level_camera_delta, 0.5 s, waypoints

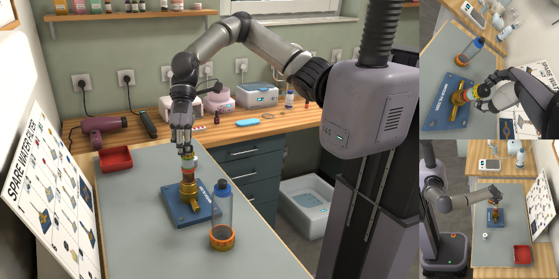R -60 347 655, 0 100 2, -11 2 -99, 41, tips 13 13 104, 20 66 105, 6 67 105, -8 34 55. Base. Camera 533, 0 45 89, 100 1 0

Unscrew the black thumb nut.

R501498498498612501499t500500500i500501500m500500500r500500500 B500500500
